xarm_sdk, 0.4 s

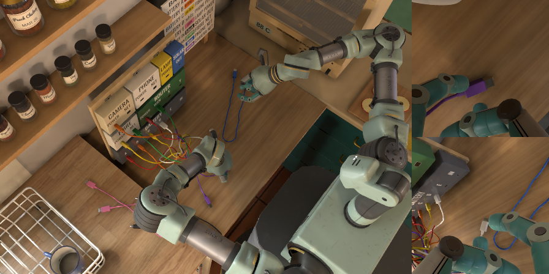R 521 -241 189, 58 28 -77, -69 -33 -64, 28, tips 0 29 102, 17 9 147, -16 9 147. L 417 -35 36, -6 -29 -96, -21 -93 30, 34, tips 0 -28 103, 20 -12 147, -20 -11 146. Base. Camera 148 435 1333, 27 -36 -89, -77 -64 2
right.set_servo_cartesian([520.8, -240.6, 189.3, -139.9, 0.2, -64.5])
right.set_gripper_position(170)
right.move_thumb(0.0, 28.7, 102.2)
right.move_index(16.7, 9.4, 146.7)
right.move_middle(-16.2, 9.3, 146.9)
left.set_servo_cartesian([417.3, -35.5, 35.8, 162.8, -0.1, -12.8])
left.set_gripper_position(201)
left.move_thumb(0.0, -28.4, 102.5)
left.move_index(19.8, -11.5, 146.6)
left.move_middle(-20.0, -11.4, 146.3)
base.move(0.0, 0.0, 0.0)

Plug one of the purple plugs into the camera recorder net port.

right.set_servo_cartesian([520.9, -239.9, 189.4, -140.0, 0.2, -64.5])
right.move_index(16.7, 9.2, 146.8)
right.move_middle(-16.2, 9.5, 146.9)
left.set_servo_cartesian([429.9, -6.0, 46.9, 148.6, 0.3, -21.0])
left.move_thumb(0.0, -28.4, 102.8)
left.move_index(20.3, -11.6, 146.7)
left.move_middle(-20.0, -11.6, 146.2)
base.move(0.1, 0.0, 0.0)
